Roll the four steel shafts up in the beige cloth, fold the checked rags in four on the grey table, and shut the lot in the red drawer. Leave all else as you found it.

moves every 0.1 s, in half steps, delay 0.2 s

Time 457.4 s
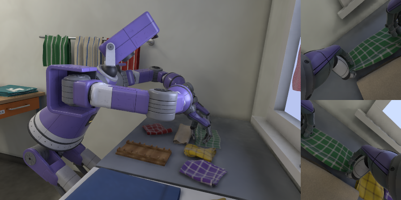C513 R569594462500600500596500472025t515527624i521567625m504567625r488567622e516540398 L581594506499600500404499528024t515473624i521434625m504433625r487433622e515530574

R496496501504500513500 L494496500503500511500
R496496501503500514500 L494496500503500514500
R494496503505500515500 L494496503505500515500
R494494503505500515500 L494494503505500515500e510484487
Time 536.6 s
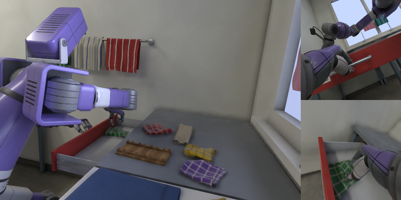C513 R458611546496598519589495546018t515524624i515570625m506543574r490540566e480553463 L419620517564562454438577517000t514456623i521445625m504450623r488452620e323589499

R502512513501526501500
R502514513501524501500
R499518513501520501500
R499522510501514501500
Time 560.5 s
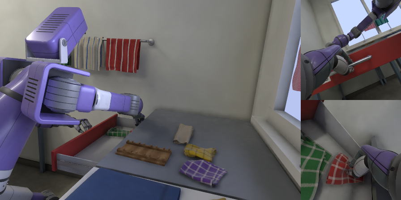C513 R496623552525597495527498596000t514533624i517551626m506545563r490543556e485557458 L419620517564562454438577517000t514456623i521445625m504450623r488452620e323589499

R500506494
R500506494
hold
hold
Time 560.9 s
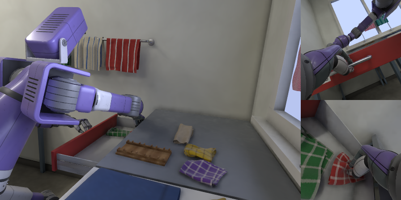C513 R496624551525597495527498596000t514533624i517551626m506545563r490543556e486558457 L419620517564562454438577517000t514456623i521445625m504450623r488452620e323589499

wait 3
R497502500500500503500
R496502501500500506500
R494502503502500507500
R492502503503500508500
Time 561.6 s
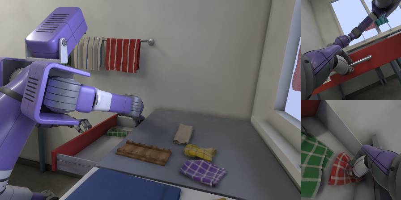C513 R496624551524597495527498596000t514533624i517551626m506545563r490543556e486558457 L419620517564562454438577517000t514456623i521445625m504450623r488452620e323589499

R490502504502500510500
R490500504502500510500
R490500504503500508500
R494502503503500506500
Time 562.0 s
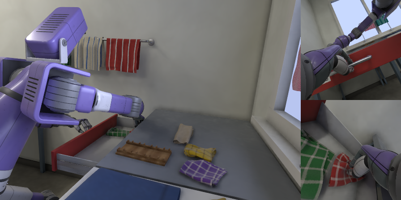C513 R494624552518598496527499596000t514533624i517551626m506545563r490543556e486559457 L419620517564562454438577517000t514456623i521445625m504450623r488452620e323589499

R496502501501500504500
hold
hold
hold
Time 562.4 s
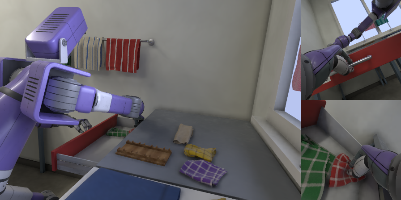C513 R493624552514599498527498596000t514533624i517551626m506545563r490543556e486559457 L419620517564562454438577517000t514456623i521445625m504450623r488452620e323589499

Rt504525490i505475487m500500501r500500501
Rt503507497i501497498m500499505r500499504
Rt501485500i498524501m500499509r500497507
Rt501478500i498529500m500501508r500499506
Rt501476500i498529499m500500503r500499506
Rt501482499i500522497m500500502r500500504
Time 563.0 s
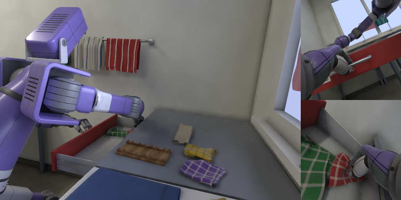C513 R493624552514599498527498596010t514527624i516562626m506544569r490541561e486559457 L419620517564562454438577517000t514456623i521445625m504450623r488452620e323589499

Ri500514497m500499503
hold
Rt500501500i500500501
Rt500512501i500486502m500500499r500500499
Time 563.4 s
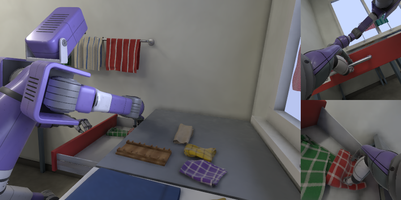C513 R493624552514599498527498596046t515506623i515590623m506544573r490540566e486559457 L419620517564562454438577517000t514456623i521445625m504450623r488452620e323589499

Rt501522499i502476500m500500497r500500497
Rt501527497i502472497
Rt501519497i502482497m500500497r500500497
Rt500508499i500493499m500500497r500500497
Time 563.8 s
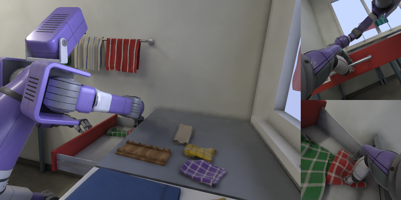C513 R493624552514599498527498596023t516521624i516573624m506544572r490541564e486559457 L419620517564562454438577517000t514456623i521445625m504450623r488452620e323589499

Rt500500501i500500501m500500497
Rt500498501i499502501m500500497r500500497
Ri499502501m500500497
Rt499498501i499502501r500501498
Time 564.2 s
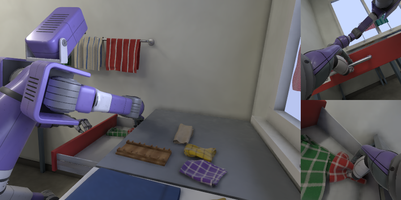C513 R493624552514599498527498596006t516532622i517562623m507544569r490541560e486559457 L419620517564562454438577517000t514456623i521445625m504450623r488452620e323589499

Rt499497501i499502501r500501500
Rm500500502r500500502
Rm500500503r500500503
Ri500501501m500500504r500500503
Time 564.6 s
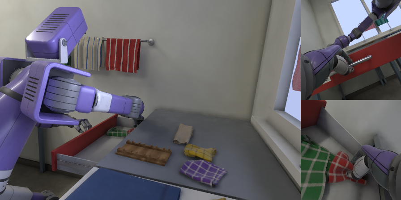C513 R493624552514599498527498596011t515529624i515565624m507544567r490541559e486559457 L419620517564562454438577517000t514456623i521445625m504450623r488452620e323589499

Rr500500503
R500500500t500499501m500500503
Rr500499502
hold
Rt500501500m500500501
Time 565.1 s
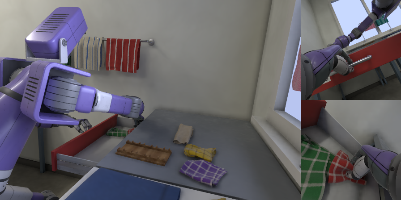C513 R493624552514599498527498596012t515527624i515566625m507543572r490540564e486559457 L419620517564562454438577517000t514456623i521445625m504450623r488452620e323589499

Ri500499500r500500501
hold
Rt500499500i499501500m499500501
Rt500492500i499508500r500500501
Rt500485500i500515500m500500502
Rt500484500i500516500r500500501
Rt500487500i500513500
Rt500491500i500508500
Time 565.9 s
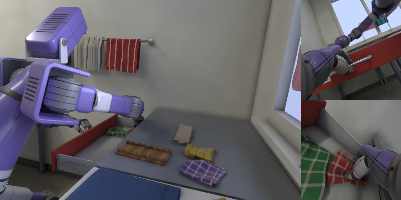C513 R493624552514599498527498596027t515518625i515576625m506543574r490540565e486559457 L419620517564562454438577517000t514456623i521445625m504450623r488452620e323589499

Ri500505500
Rt501497499
Rt501501500
Rt501510500i501492500m500500499r500500499
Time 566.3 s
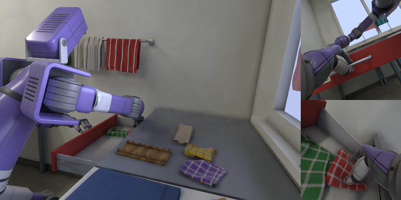C513 R493624552514599498527498596042t515507625i515587625m507543574r490540566e486559457 L419620517564562454438577517000t514456623i521445625m504450623r488452620e323589499

Rt501519499i501483499m500500497r500500497
Rt501525496i502476497
Rt501518497i501483497m500500497r500500497
Rt500509499i500492499m500500497r500500497
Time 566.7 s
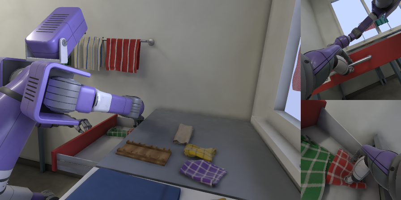C513 R493624552514599498527498596024t516520624i516575625m507543572r490540564e486559457 L419620517564562454438577517000t514456623i521445625m504450623r488452620e323589499

Rt499501501i499500501m500500497
Rt499498501i499502501m500500497r500500497
Rt500499501m500500497 Lt502483493
Rt500499501i500501501m500501498r500501499
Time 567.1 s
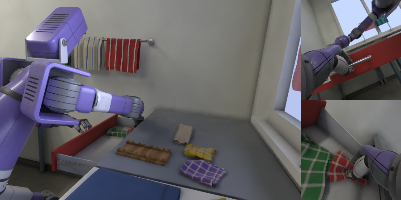C513 R493624552514599498527498596007t516532623i516564624m507543569r490540561e486559457 L419620517564562454438577517000t514456623i521445625m504450623r488452620e323589499

Rt500498501i500502501m500501500
Rm500500502r500501502
Rt500499500m500500503r500500503
Rm500499503
Rt500498501i500502501m500500502r500499502
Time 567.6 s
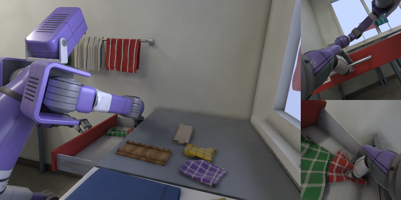C513 R493624552514599498527498596011t515529624i516567625m507544568r490541561e486559457 L419620517564562454438577517000t514456623i521445625m504450623r488452620e323589499

R500498497t500489501i499509501m500500502r500499503
R499498496t500481501i499517501m500499503r500499503
R500498497t500480500i500517500m500499503r500500503
Ri500512499m499500503
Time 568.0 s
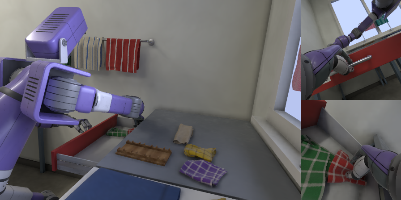C513 R493624552514599498527498596025t515520625i515576626m507543571r490540564e487559457 L419620517564562454438577517000t514456623i521445625m504450623r488452620e323589499

hold
Rm500501501
hold
hold
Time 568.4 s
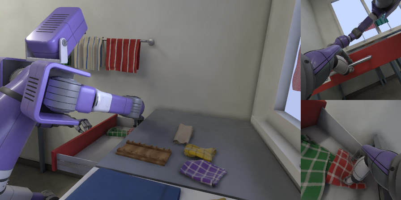C513 R493624552514599498527498596044t515506624i515588625m506544574r490540566e487559457 L419620517564562454438577517000t514456623i521445625m504450623r488452620e323589499

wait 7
R499494499
R497488500
R497476500
R496466501 Lt501483492
R494456500
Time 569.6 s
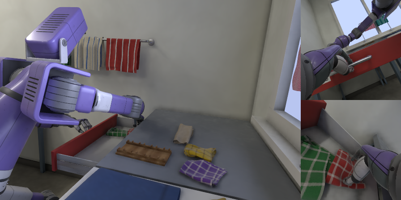C513 R492622552514599498527498596044t515506624i515588625m506544574r490540566e487558456 L419620517564562454438577517000t514456623i521445625m504450623r488452620e323589499

R492446500499502501500
R489432500499504501500 Lt501483493
R487422499499504501500
R491414492499508501500
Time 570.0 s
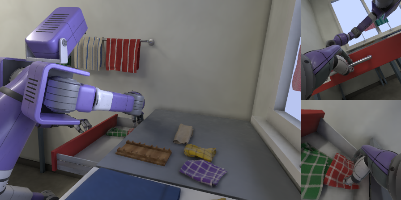C513 R491613552514599497528499596044t515506624i515588625m506544574r490540566e489553456 L419620517564562454438577517000t514456623i521445625m504450623r488452620e323589499

R497412483499514504500
R507408473502520507500e528452483
R516416463503526511500e534454474
R530428454504530510500
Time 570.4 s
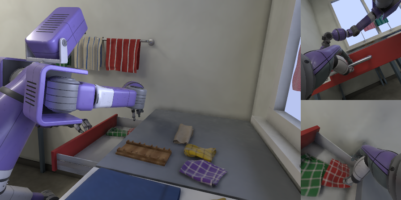C513 R489595550512599496535499594044t515506624i515588625m506544574r490540566e494544454 L419620517564562454438577517000t514456623i521445625m504450623r488452620e323589499

R539442448503534508500
R549464447503534506500
R556480445501536504500
R558492445500536503500
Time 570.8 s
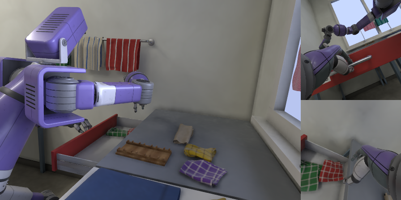C513 R495581541505600498555499584044t515506624i515588625m506544574r490540566e501539447 L419620517564562454438577517000t514456623i521445625m504450623r488452620e323589499

R557494447501536501500e526492464
R558494445501534501500
R560494444501536501500
R561494445501536501500
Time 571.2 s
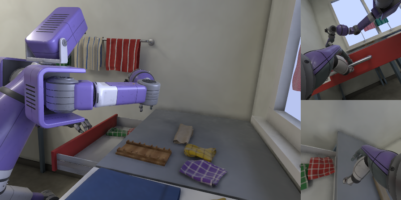C513 R507579530502600499574499567044t515506624i515588625m506544574r490540566e507538439 L419620517564562454438577517000t514456623i521445625m504450623r488452620e323589499

R558494445500536500500
R560494444499536501500e516494466
R558494445501536501500e515492470
R560496447501536501500e514494469
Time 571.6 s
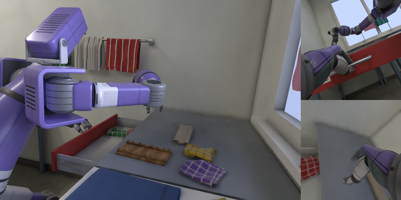C513 R519578518501600499589499546044t515506624i515588625m506544574r490540566e511538431 L419620517564562454438577517000t514456623i521445625m504450623r488452620e323589499

R559498448500534500500 Lt501482492
R561500448500536500500 Lt501483492
R560504449500536500500
R561504451500534500500
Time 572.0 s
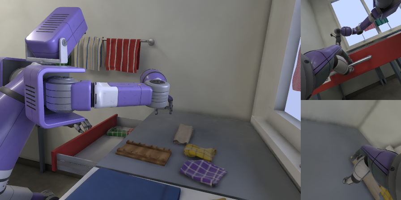C513 R532577507500600500597500522044t515506624i515588625m506544574r490540566e513537425 L419620517564562454438577517000t514456623i521445625m504450623r488452620e323589499

R563506452500534500500
R557508455500534500500e504498487
R553508457500532500500e504496490
R549506461499528499500
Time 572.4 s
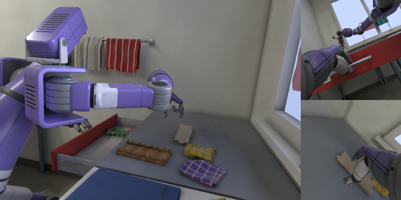C513 R544578497500600501600500498044t515506624i515588625m506544574r490540566e515538422 L419620517564562454438577517000t514456623i521445625m504450623r488452620e323589499

R540510467499524499500
R531514474500518500500
R522518477500514500500
R514516486500508500500
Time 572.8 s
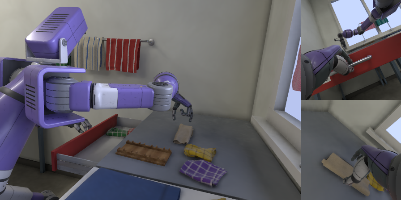C513 R554580489500600500598500478044t515506624i515588625m506544574r490540566e515539420 L419620517564562454438577517000t514456623i521445625m504450623r488452620e323589499

R508512491
R504506496500502500500
hold
hold
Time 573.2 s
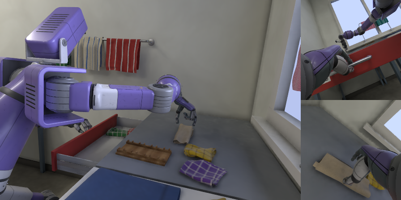C513 R556583487500600500596500473044t515506624i515588625m506544574r490540566e515540419 L419620517564562454438577517000t514456623i521445625m504450623r488452620e323589499

hold
Rm500500501
Rt500496501i501505501m499501512r500499505
Rt500489500i503510501m498510532r499502527
Rt500485499i505515499m498539546r498529551
Rt500486498i505510499m498559536r498557548
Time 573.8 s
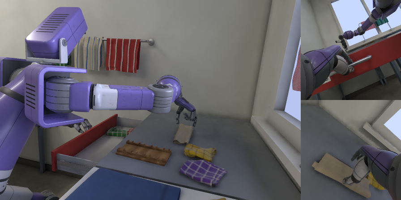C513 R556584487500600500596500473049t515504625i515591626m506543582r490539569e515540419 L419620517564562454438577517000t514456623i521445625m504450623r488452620e323589499

Ri503507498m500551517r499557526
Rm500525502r499539504
Rm500509500r500517498
Rm500503500r500508499
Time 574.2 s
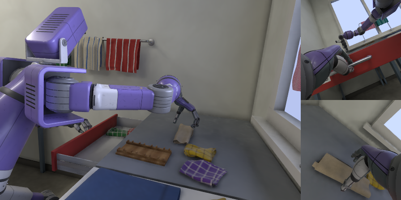C513 R556584487500600500596500473096t515488623i521603625m504602626r488595623e515540419 L419620517564562454438577517000t514456623i521445625m504450623r488452620e323589499

Rt500505501i501500500m500497500r500498500
R499502499t500507502i500499500m500497500
R499506499501500499500t500503501i500501500m500499500r500499500
R497512497m500499500r500499500
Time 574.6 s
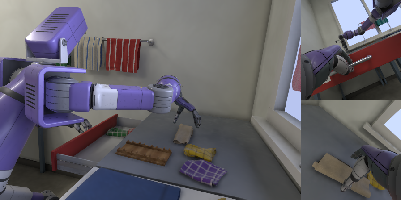C513 R556584487500600500596500473096t515490624i521600626m504604625r488604622e515540419 L419620517564562454438577517000t514456623i521445625m504450623r488452620e323589499

R497516497503500500500
R497520497504500499500m500498500
R499522496504500499500
R499524496
